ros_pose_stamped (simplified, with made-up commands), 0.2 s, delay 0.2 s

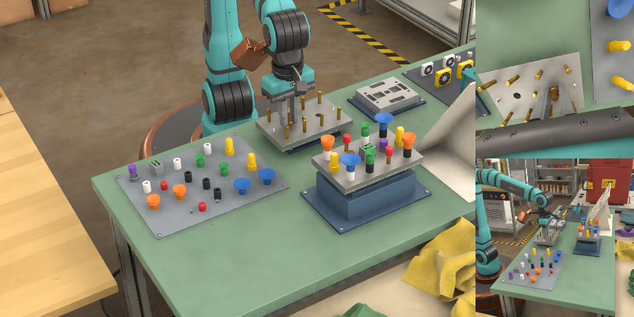R 604 103 55, 0 0 -100, 40 -92 0, 17. Camera 2078 -114 1068, -80 5 -60, 11 99 -6
pose: {position: {x: 0.6036, y: 0.1032, z: 0.0550}, orientation: {x: -0.979, y: -0.202, z: 0.002, w: 0.002}}
gripper: {position: 0.0168}

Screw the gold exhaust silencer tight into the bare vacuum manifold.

pose: {position: {x: 0.6044, y: 0.1031, z: 0.0520}, orientation: {x: -0.967, y: -0.253, z: 0.000, w: -0.001}}
gripper: {position: 0.0318}
